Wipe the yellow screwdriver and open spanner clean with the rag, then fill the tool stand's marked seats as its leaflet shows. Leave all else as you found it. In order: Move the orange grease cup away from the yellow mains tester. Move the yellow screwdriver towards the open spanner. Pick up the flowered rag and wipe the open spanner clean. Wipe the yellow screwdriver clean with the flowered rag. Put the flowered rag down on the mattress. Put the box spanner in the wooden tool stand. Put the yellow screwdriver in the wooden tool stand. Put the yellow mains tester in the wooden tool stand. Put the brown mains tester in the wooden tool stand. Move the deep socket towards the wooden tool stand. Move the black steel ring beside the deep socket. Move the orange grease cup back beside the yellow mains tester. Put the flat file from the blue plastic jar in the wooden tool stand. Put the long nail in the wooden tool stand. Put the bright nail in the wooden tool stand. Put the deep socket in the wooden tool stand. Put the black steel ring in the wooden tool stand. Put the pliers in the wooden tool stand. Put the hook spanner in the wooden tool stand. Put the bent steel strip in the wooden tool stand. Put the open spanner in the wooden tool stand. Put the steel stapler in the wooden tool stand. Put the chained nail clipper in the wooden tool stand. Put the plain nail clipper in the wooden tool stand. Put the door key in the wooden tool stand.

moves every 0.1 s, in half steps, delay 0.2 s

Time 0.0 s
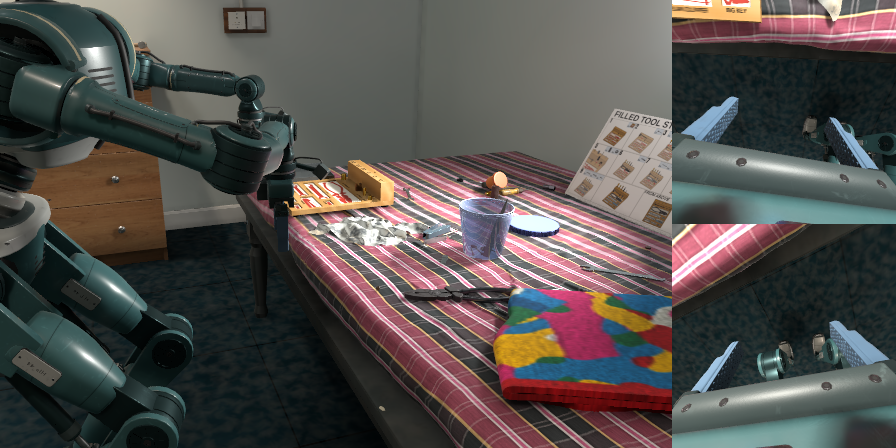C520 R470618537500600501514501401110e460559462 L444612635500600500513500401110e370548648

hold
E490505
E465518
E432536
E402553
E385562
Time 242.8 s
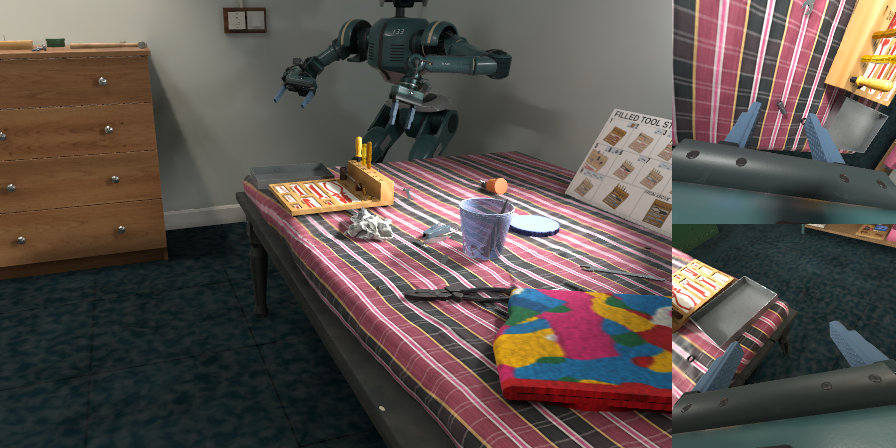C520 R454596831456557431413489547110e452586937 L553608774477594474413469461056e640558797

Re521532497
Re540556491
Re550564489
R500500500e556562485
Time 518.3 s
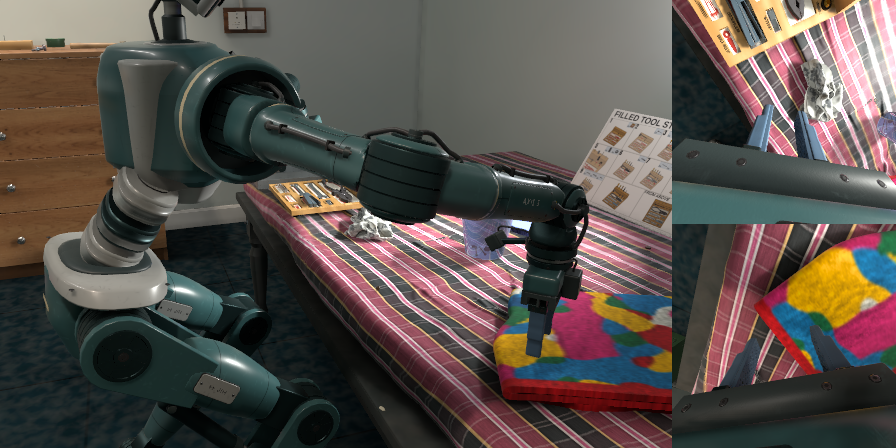C520 R573626445500600500550500587064e514550401 L485608632529594518591479463028e396562635

B494473493
B494476494
B495479495
B496483495
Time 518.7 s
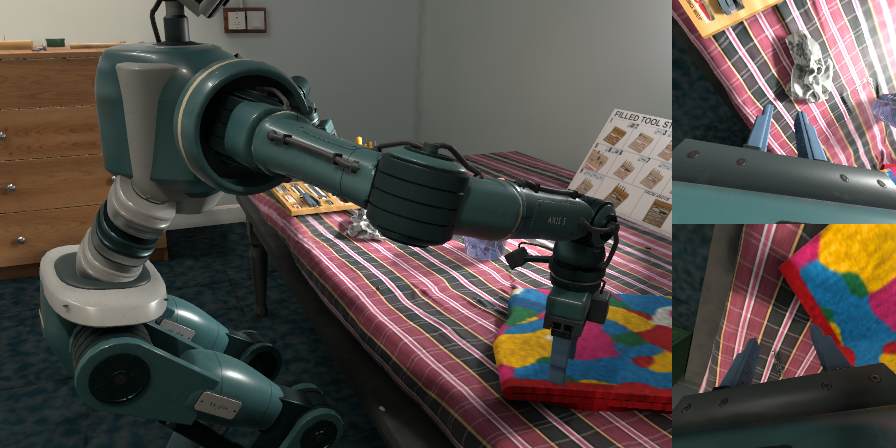C520 R575626431500600500551500586064e515550390 L491608620529594517590479462028e401562626

B496486496
B497489497
B498492498
hold
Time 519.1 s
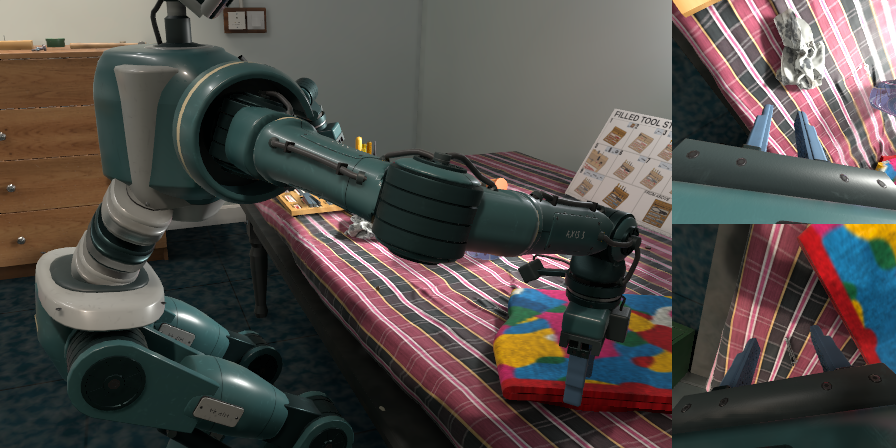C520 R576626420500600500553500585064e516550379 L495608610530594517589479460028e406562618

hold
hold
hold
hold
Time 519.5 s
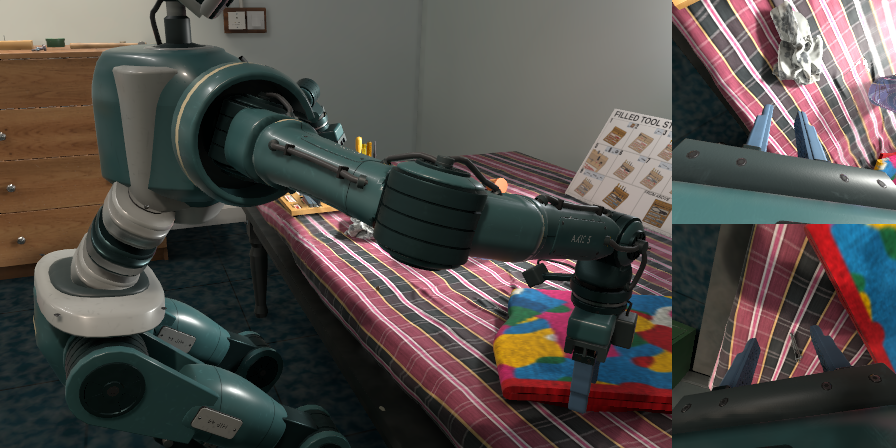C520 R576626418500600500553500585064e516550379 L496608609530594517589479460028e406562617

R527516486
R557532471
R567538466
R561534469
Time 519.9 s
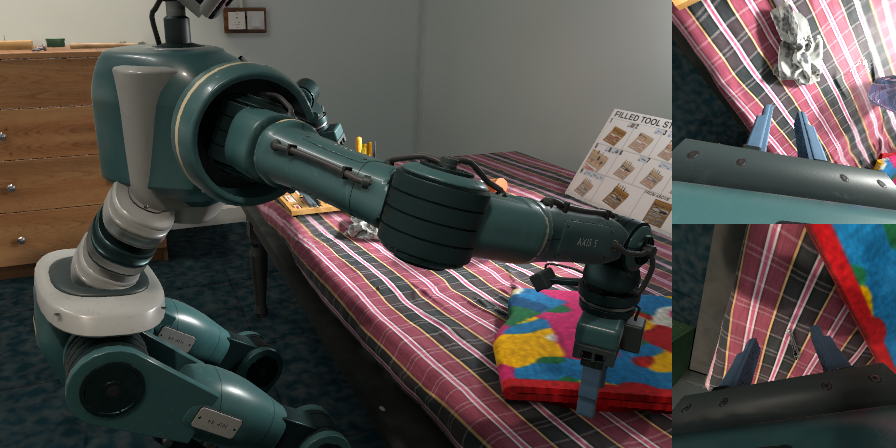C520 R582629415500600500553500585064e519552381 L496608609530594517589479460028e406562617

R538520481
R513506493
hold
hold
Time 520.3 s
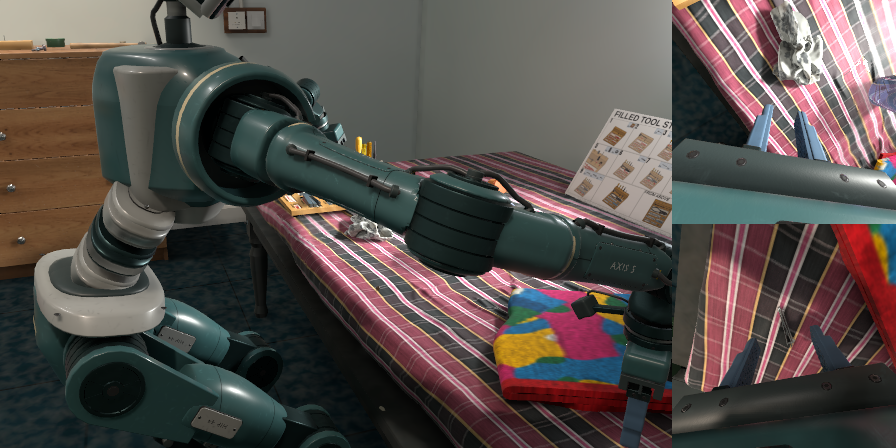C520 R591634411499600500553500585064e524555386 L496608609530594517589479460028e406562617

R502514498500498500485
R504526496500496500469
R506530497500496500500
R506526497500496500470
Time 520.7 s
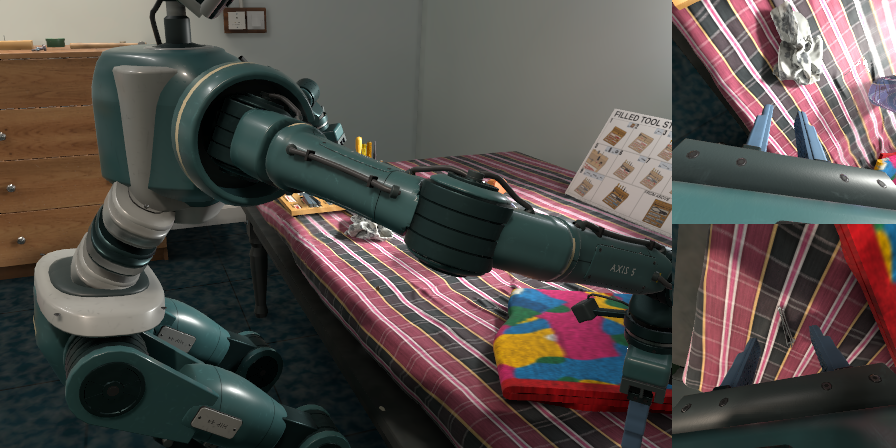C520 R591636410500600500552500585058e524556386 L496608609530594517589479460028e406562617

R504526498
R504528498500498498500
R502526498
R500524500
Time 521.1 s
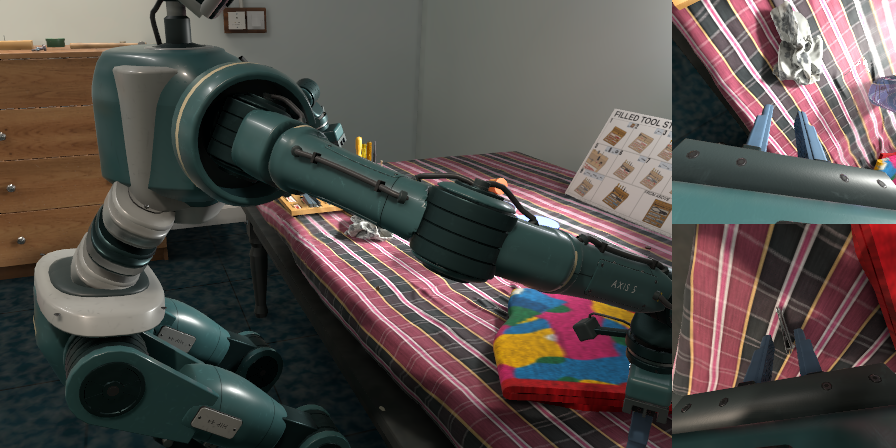C520 R593643410500600500550500587024e526559389 L496608609530594517589479460028e406562617

R500524500
R500524500
R500514500
hold
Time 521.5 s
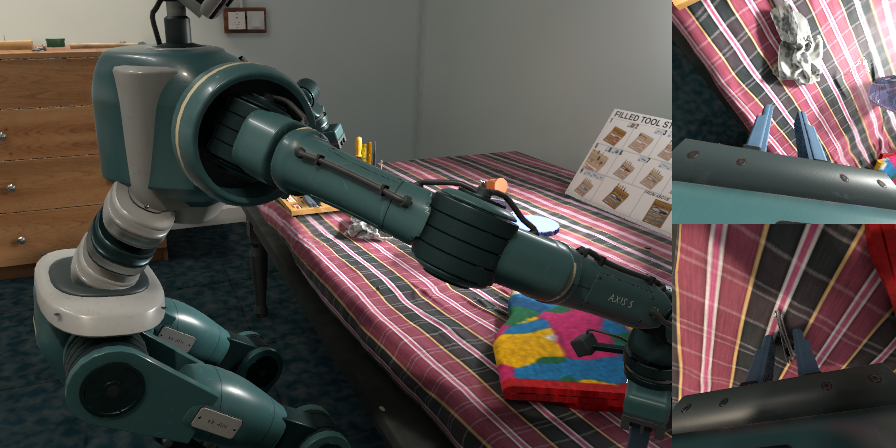C520 R593648410500600500550500587024e527561391 L496608609530594517589479460028e406562617

hold
R500500500
hold
R500506500
R500510500
R500512500
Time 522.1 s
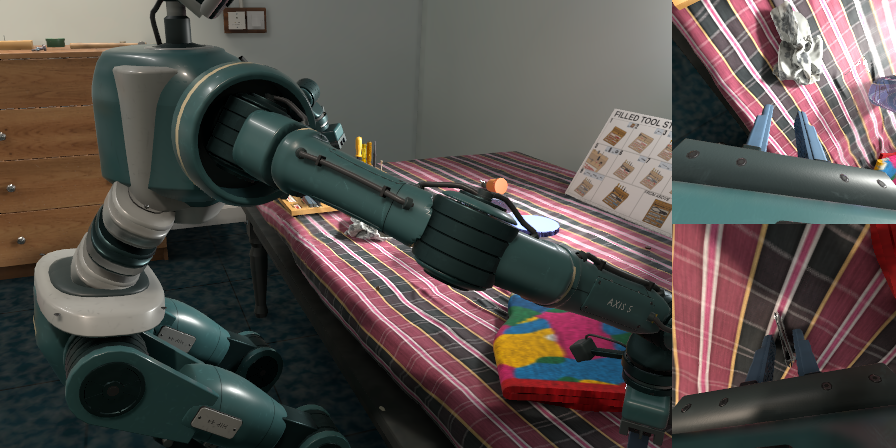C520 R593649410500600500550500587024e527562391 L496608609530594517589479460028e406562617

R500500500
hold
hold
hold
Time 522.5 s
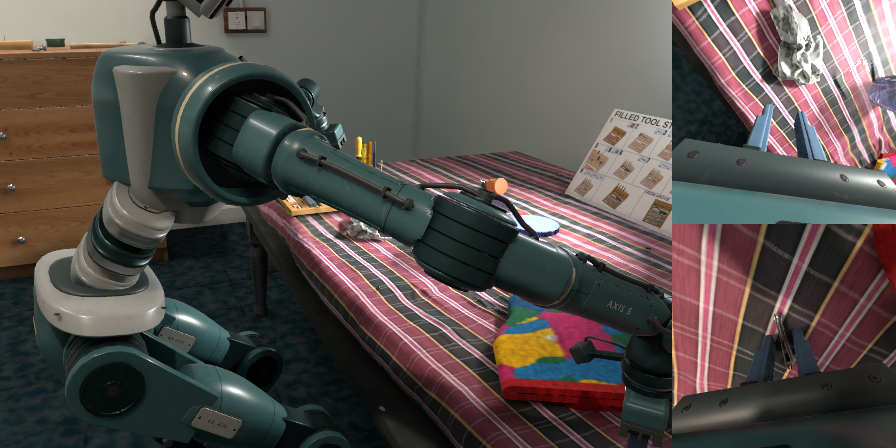C520 R593650410500600500550500587024e527562391 L496608609530594517589479460028e406562617

hold
hold
R500498500
R500496500500500500476
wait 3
